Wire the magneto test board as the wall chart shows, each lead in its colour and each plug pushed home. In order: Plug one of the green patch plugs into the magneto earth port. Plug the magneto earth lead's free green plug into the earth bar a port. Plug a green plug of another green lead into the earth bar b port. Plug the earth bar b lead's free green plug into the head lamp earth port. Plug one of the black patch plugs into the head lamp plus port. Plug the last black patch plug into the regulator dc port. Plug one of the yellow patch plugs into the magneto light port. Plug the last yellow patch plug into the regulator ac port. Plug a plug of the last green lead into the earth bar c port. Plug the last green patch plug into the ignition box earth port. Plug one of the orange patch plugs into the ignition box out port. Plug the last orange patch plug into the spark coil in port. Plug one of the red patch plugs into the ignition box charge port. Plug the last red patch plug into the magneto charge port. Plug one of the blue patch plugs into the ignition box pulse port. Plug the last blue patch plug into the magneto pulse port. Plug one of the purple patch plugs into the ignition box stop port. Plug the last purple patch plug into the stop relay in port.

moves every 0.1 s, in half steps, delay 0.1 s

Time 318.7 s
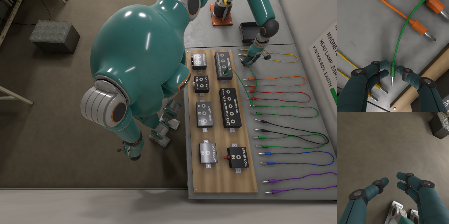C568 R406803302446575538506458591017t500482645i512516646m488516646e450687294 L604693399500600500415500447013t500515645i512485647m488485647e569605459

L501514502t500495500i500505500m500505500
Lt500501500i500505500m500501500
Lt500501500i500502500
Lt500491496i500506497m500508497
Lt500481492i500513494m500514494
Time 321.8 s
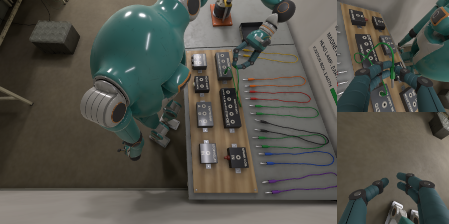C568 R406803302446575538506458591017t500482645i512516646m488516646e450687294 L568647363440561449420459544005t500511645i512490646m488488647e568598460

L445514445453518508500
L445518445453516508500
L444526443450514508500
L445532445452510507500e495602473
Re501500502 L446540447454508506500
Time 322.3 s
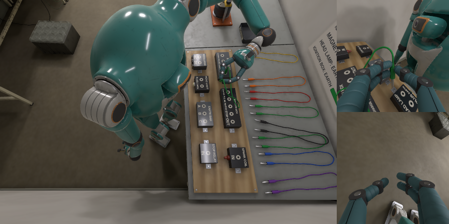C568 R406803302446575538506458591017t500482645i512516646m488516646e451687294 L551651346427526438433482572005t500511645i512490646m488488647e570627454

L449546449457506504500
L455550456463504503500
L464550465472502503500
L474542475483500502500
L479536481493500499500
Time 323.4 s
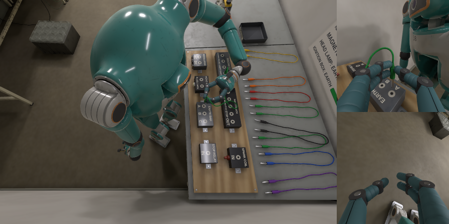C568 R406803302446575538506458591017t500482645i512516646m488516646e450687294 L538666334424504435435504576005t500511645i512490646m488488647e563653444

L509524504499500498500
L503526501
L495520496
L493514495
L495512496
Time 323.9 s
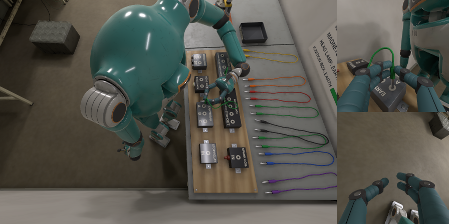C568 R406803302446575538506458591017t500482645i512516646m488516646e450687294 L539670334424504435435504576005t500511645i512490646m488488647e561655443

L500512500
L502514504
L502516504
L501514502
L500512500
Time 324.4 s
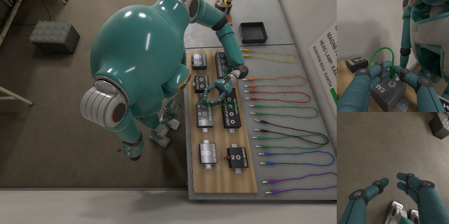C568 R406803302446575538506458591017t500482645i512516646m488516646e450687294 L538674334424504435435504576005t500511645i512491646m488488647e560657442

hold
L499506498501500497500
L497504499503500496500
hold
hold
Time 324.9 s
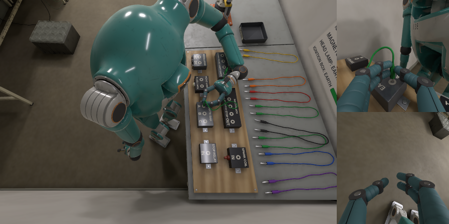C568 R406803302446575538506458591017t500482645i512516646m488516646e450687294 L538675334424505435435505576005t500511645i512490646m488488647e560657442

hold
Lt500492496i500507497m500508497
Lt500499499i500500499m500502499
Lt500504501i500495500m500498500
Lt500505501i500495501m500497500
Li500495501
L499500498502500499500i500498500
L498494496508500494500e517480503
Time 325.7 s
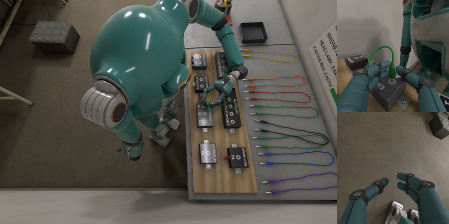C568 R406803302446575538506458591017t500482645i512516646m488516646e450687294 L538676334424506435435504576014t500516646i512485647m488485647e560657442

L496488497512500489500t500495500i500505500m500505500
Lt500494500i500505500
L498500501504500498500t500494500i500505500m500506500
Lt500499499i500506499m500501499
L500504500t500497499i500501500m500504499
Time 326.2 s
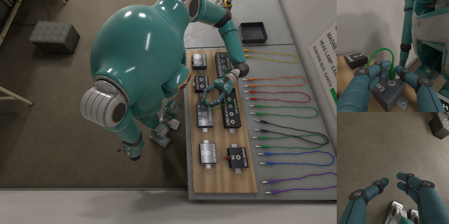C568 R406803302446575538506458591017t500482645i512516646m488516646e450687294 L538674333425514436436503576008t500513647i512489647m488486648e564653443

Lt500483492i500511495m500514494
Lt500471483i500521489m500524488
L500506500t500464475i500528484m500531483
L500510500t500465476
L501514502
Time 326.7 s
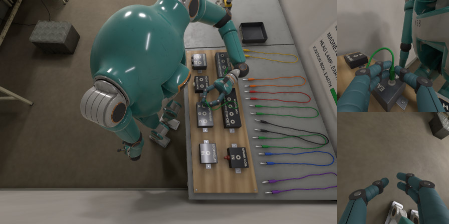C568 R406803302446575538506458591017t500482645i512516646m488516646e450687294 L538675333424514436436503576004t500510645i512491646m488487647e563653442

L501520502
L501524502
L498526501
L498522501
L499518503
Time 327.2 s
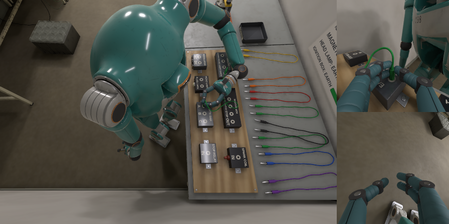C568 R406803302446575538506458591017t500482645i512516646m488516646e450687294 L537678333424513436436503576004t500510645i512491646m488487647e562655442

L500522504
L499524503
hold
hold
L500510504t500469481i500525487m500528486
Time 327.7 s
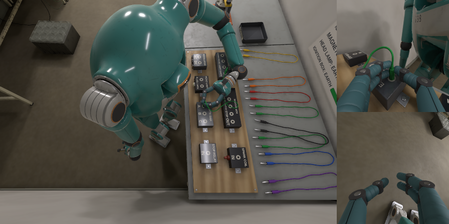C568 R406803302446575538506458591017t500482645i512516646m488516646e450687294 L537678333424512436436504576004t500510644i512490646m488487647e562655442

L502500504t500483491i500513493m500516493
L506498508t500501499i500499499m500502498
L514496513t500507501i500494500m500497500
L527484522t500508501i500494500m500497499
L539470527503500501500t500507501i500495500
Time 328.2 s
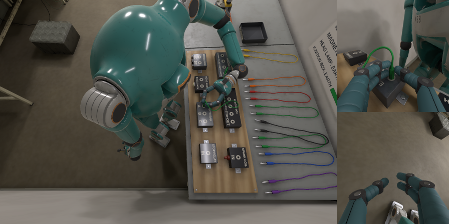C568 R406803302446575538506458591017t500482645i512516646m488516646e450687294 L539677335425514436436503576011t500514645i512487646m488485647e563653444

L542464521520496503500t500503500i500498500m500499500e530446519
L539462514539492505500
L538460508551488508500t500499500
L539462502556486509500
L539464498559482510500
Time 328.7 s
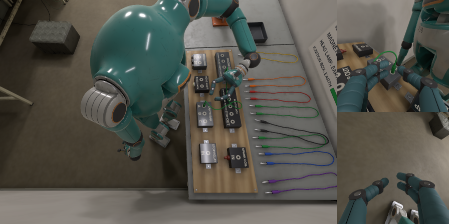C568 R406803302446575538506458591017t500482645i512516646m488516646e450687294 L550668340428530438431478569017t500518645i512483646m488483647e573634447

L540468495558478508500
L542470494557474507500
L541472492556472505500
L543476492555470506500
L545478491554466504500
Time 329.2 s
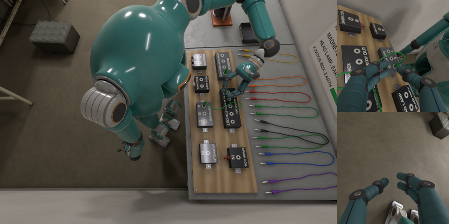C568 R406803302446575538506458591017t500482645i512516646m488516646e450687294 L561660338438558447422445531017t500517645i512483646m488483647e582616441

L546482488551464503500
L546484485550462501500
L548488484547460499500
L550490483546458497500e520458456
L551494485543456496500
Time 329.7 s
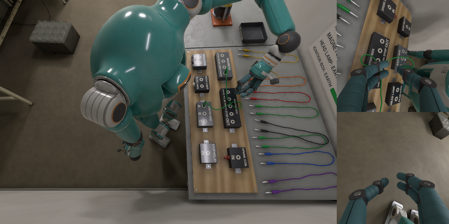C568 R406803302446575538506458591017t500482645i512516646m488516646e450687294 L575656335454579460422442476017t500517645i512483646m488484647e588604431

L550496483542456494500
L554502482539452493500
L555506481536452491500
L554512483535452489500
L555516481534452487500
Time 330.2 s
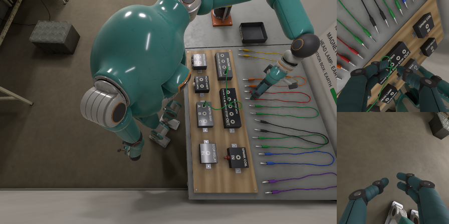C568 R406803302446575538506458591017t500482645i512516646m488516646e450687294 L588657331471592475438462432017t500517645i512483646m488484647e591599420

L554524482528452485500
L555532481525452483500
L554544482524454481500
L549554482520456483500
L540564486515466486500e500518453
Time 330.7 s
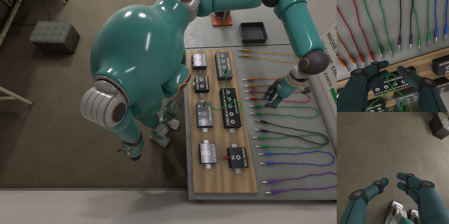C568 R406803302446575538506458591017t500482645i512516646m488516646e450687294 L605666326494600494476493403017t500517645i512483646m488484647e593599401

L531568491509478491500e499522462
L520564494504490494500
L510556497
L504534498
hold
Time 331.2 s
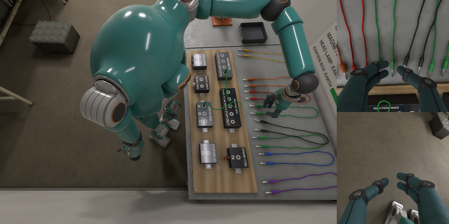C568 R406803302446575538506458591017t500482645i512516646m488516646e450687294 L611682324500600500490500401017t500517645i512483646m488484647e593605395

hold
hold
L495514503500498500500
L488528504500494500500
L488536504501494502500
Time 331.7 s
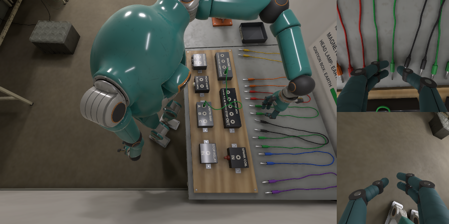C568 R406803302446575538506458591017t500482645i512516646m488516646e450687294 L610686324500600500492500400017t500517645i512483646m488484647e593607395

L494534501500494500500
L498532501
L498526501t500496500i500504500m500504500
L498524501t500495500i500505500m500505500
L500520500t500495500i500505500m500505500
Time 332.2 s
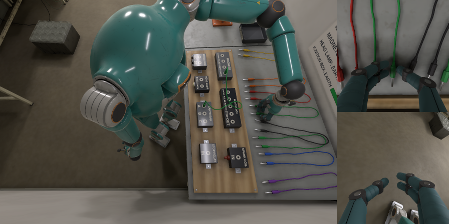C568 R406803302446575538506458591017t500482645i512516646m488516646e450687294 L609693325500600500494500400013t500516645i512485647m488485647e593611394

L500516500t500495500i500505500m500505500
L501516502501500502500t500495500i500505500
Lt500501500i500502500m500501500
Lt500491496i500507497m500507497
Lt500482491i500514494m500514494
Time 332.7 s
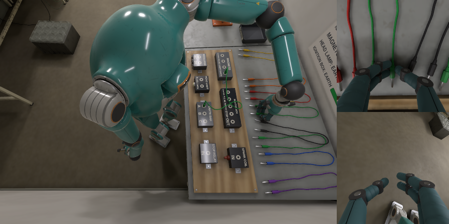C568 R406803302446575538506458591017t500482645i512516646m488516646e449686294 L609693324500600500494500400008t500513646i512489647m488487647e592612394

Lt500475486i500518491m500519491
L500514504t500478488i500517492m500517492
L500508504t500481491i500514494m500515494
L500500504t500483492i500513495m500513495
L500488504t500485493i500512495m500512495
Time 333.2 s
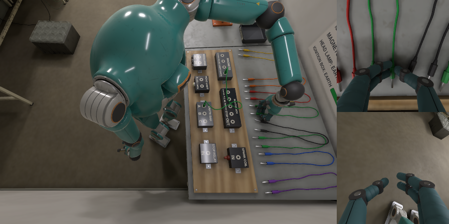C568 R406803302446575538506458591017t500482645i512516646m488516646e449687294 L609693324500600500494500400004t500511644i512491646m488488646e592612394

L499472503i500511495m500512495
L497448499t500486494i500511495m500511496e504466507
L493432499501502502500t500487494e504458507
L487422497499516507500i500510496e503460510
L481418498498530514500m500511496e502464508
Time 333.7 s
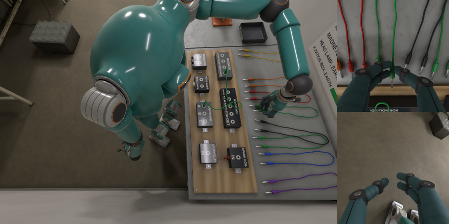C568 R406803302446575538506458591017t500482645i512516646m488516646e451687294 L607679324498600500489499401005t500511644i512490646m488488646e593604396

Re496498497 L476426501497540521500e500472504
L472432498495546525500
L471442497492548524500t500488495
L470450498490550525500
L466456499489550526500
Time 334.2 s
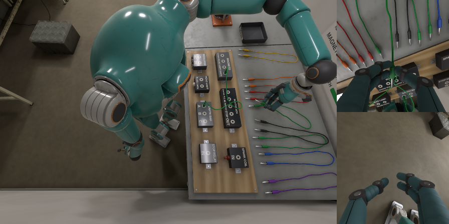C568 R406803302446575538506458591017t500482645i512516646m488516646e450687294 L599661324477597499451488414005t500511645i512490646m488488646e593599397

L466462499484550526500
L463468499482550527500
L463470499480550526500
L463474499476550528500
L462480499473550527500
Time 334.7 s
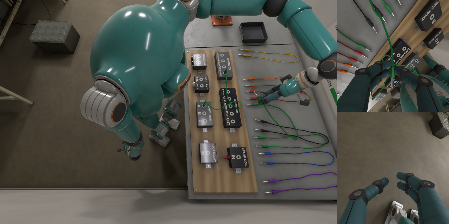C568 R406803302446575538506458591017t500482645i512516646m488516646e450687294 L589652324453588499424459450005t500511645i512490646m488488646e593602396

L461484498471548526500
L461484498469546527500
L461488498467544528500e498524496
L462492499464542527500
L461494498462540526500
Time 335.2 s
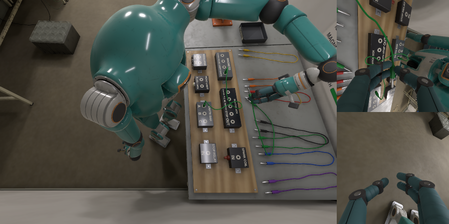C568 R406803302446575538506458591017t500482645i512516646m488516646e450687294 L578647324432573499427432500005t500511645i512490646m488488646e593608395

L459496499460538527500
L459500499458536528500
L459502499457534526500
L456506498455532525500
L456508498453530526500
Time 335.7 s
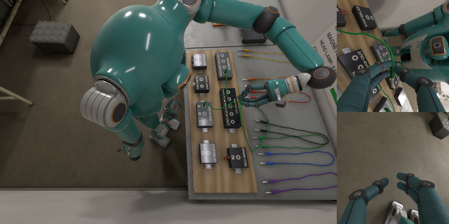C568 R406803302446575538506458591017t500482645i512516646m488516646e450687294 L566647323416554499453427550005t500511645i512490646m488488646e591621395

L457512499451528527500
L457512499451524527500
L456518498449522528500e480556501
L456520498448518526500
L456526498448516526500
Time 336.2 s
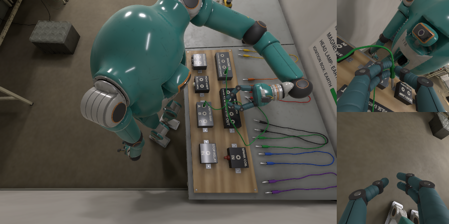C568 R406803302446575538506458591017t500482645i512516646m488516646e450687294 L555650323405532499482448584005t500511645i512490646m488488646e587633395

L454530499448514526500
L457536499449510524500
L459536499455506521500
L475524499473504514500
hold
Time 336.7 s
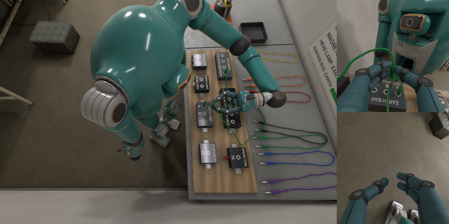C568 R406803302446575538506458591017t500482645i512516646m488516646e451687294 L543658323400509499498489599005t500511645i512490646m488488646e577652394

L500500500498500501500
hold
hold
hold
hold
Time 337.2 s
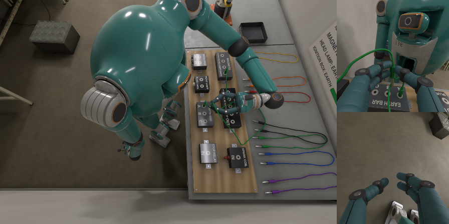C568 R406803302446575538506458591017t500482645i512516646m488516646e451687294 L543658323400509499498490600005t500511645i512490646m488488646e577652394

L488518499487502505500
L477534498476502510500
L473538500480502510500
L480532501489500505500
L488520499
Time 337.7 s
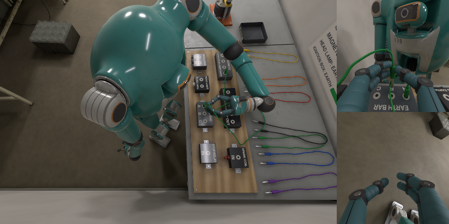C568 R406803302446575538506458591017t500482645i512516646m488516646e451687294 L539665323400502499499504600005t500511645i512490646m488488646e572658394

hold
hold
hold
hold
hold
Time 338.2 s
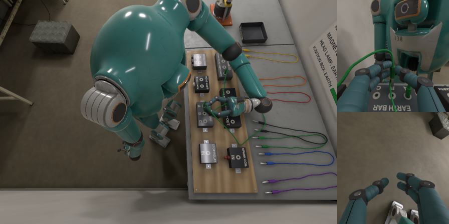C568 R406803302446575538506458591017t500482645i512516646m488516646e451687294 L538666322400502499499504600005t500511645i512490646m488488646e571659394

L500486500
L500472500
L500462500
L500458500e513484504
L500460500
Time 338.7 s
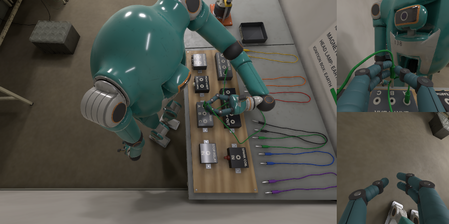C568 R406803302446575538506458591017t500482645i512516646m488516646e450687294 L538658322400503499499504600005t500511645i512490646m488488646e573657394

L500466500
L500480500
hold
L500500500498500501500
hold
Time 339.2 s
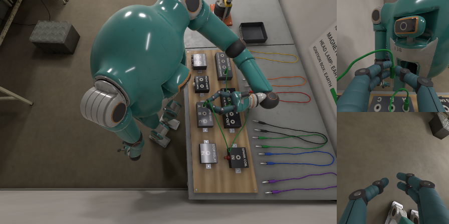C568 R406803302446575538506458591017t500482645i512516646m488516646e450687294 L538653323400503499499504600005t500511645i512490646m488488646e574655395

hold
hold
hold
hold
L495514496
L494528492
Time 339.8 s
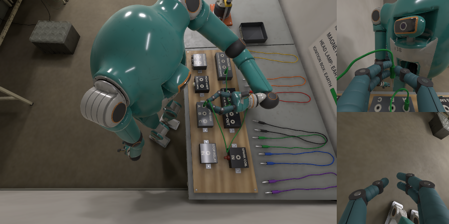C568 R406803302446575538506458591017t500482645i512516646m488516646e450687294 L538654322400502499499504600005t500511645i512490646m488488646e574656394

L495538494
L496538497
L500536500
L503528505
L505520506
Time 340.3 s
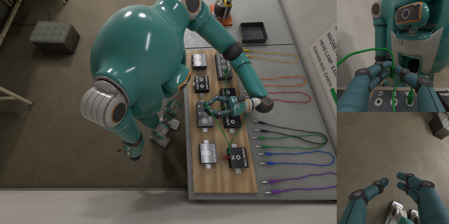C568 R406803302446575538506458591017t500482645i512516646m488516646e450687294 L537663321400502499499504600005t500511645i512490646m488488646e571658393

L505512506
L505506504
hold
hold
hold
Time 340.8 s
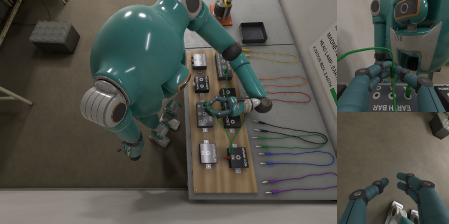C568 R406803302446575538506458591017t500482645i512516646m488516646e450687294 L538666323400502499499504600005t500511645i512490646m488488646e571659394

L506514499502502499500
L513528500
L506528499
L496520500
L491516500
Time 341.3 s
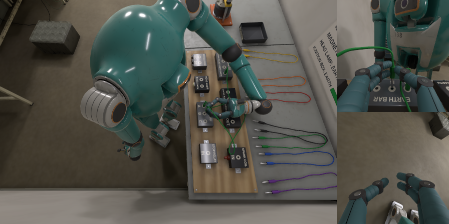C568 R406803302446575538506458591017t500482645i512516646m488516646e450687294 L539670322400502500500503600005t500511645i512490646m488488646e570659392

L493512499
L500512500
L505516502
L505516502
L503512501
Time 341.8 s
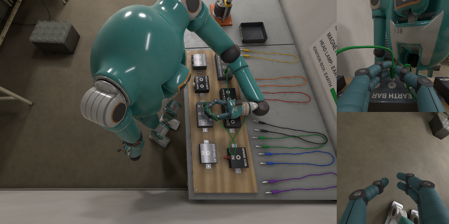C568 R406803302446575538506458591017t500482645i512516646m488516646e450687294 L539674323400502500500503600005t500511645i512490646m488488646e569660391

L500510500501500497500
L497508499500500496500
L496506500500500496500
L496504502500500496500
hold
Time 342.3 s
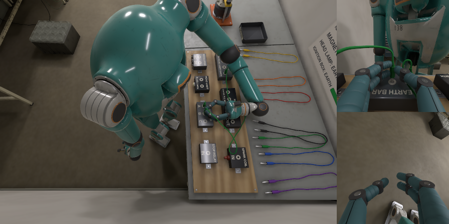C568 R406803302446575538506458591017t500482645i512516646m488516646e450687294 L539676323400505500500504600005t500511645i512490646m488488646e569660391

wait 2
Lt500492496i500506497m500507497
Lt500499499i500500499m500502499
Lt500504500i500495500m500498500
Lt500505501m500498500
Lt500505501i500496501m500498500
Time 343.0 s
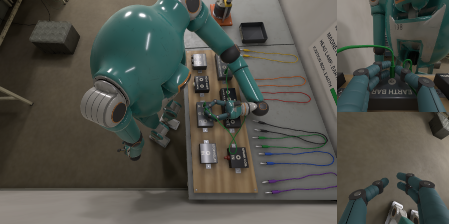C568 R406803302446575538506458591017t500482645i512516646m488516646e450687294 L539676323400505500500504600009t500513645i512487646m488486647e570660391

L498498501501500497500t500504501i500497501
L497490499502500490500i500499500
L497482499501500484500t500497500i500504500m500504500
L500486500501500488500t500495500i500505500m500505500e516484510
L500496500500500496500t500495500i500505500m500505500
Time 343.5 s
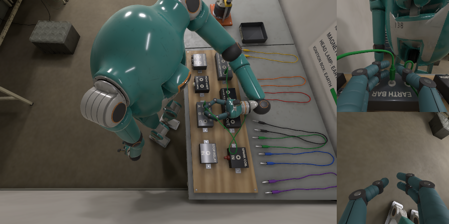C568 R406803302446575538506458591017t500482645i512516646m488516646e450687294 L538674323401513500500503600012t500515645i512486647m488486647e571659393

L500502500t500501500i500505500m500500499
L500504500t500501500i500505500m500500499
Lt500499499i500501499m500502499
L498502501t500485494i500510495m500512496
L498504501t500472485i500520489m500522490
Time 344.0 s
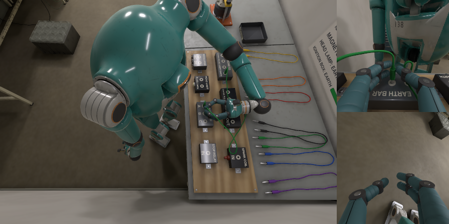C568 R406803302446575538506458591017t500482645i512516646m488516646e450687294 L538674323401514500500503600007t500513645i512491646m488487646e572658393

L500508500t500465477i500527484m500529485
L501514502
L501518502
L498522501i500526485
L496526502
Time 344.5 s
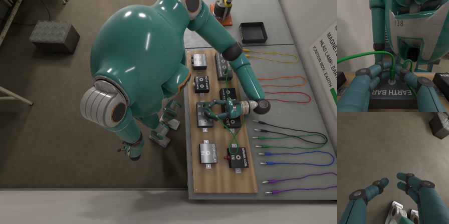C568 R406803302446575538506458591017t500482645i512516646m488516646e450687294 L538676323401514500500504600004t500511644i512491646m488488646e571658393

L499524503
L501520502
L499518503
L499520503
L499520503
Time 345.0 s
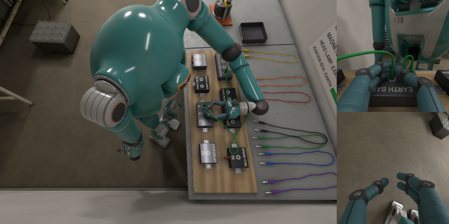C568 R406803302446575538506458591017t500482645i512516646m488516646e450687294 L538678323401513500500504600004t500510644i512491646m488488646e571659392

hold
hold
L499510503t500471481i500524487m500526487
L499500503t500484492i500512494m500515494
L506498504t500500499i500498499m500501499
L515494503t500507501i500493500m500496500
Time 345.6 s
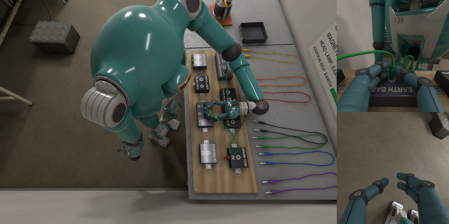C568 R406803302446575538506458591017t500482645i512516646m488516646e450687294 L538678323401514500500503600006t500511644i512489646m488486647e571659393

L535484502t500507501i500493500
L550472501501500497500t500507502i500494501m500498500
L550460501511498486500t500503501i500498501m500499500
L548452502520496474500t500500501
L549448504527492464500t500499500i500501500
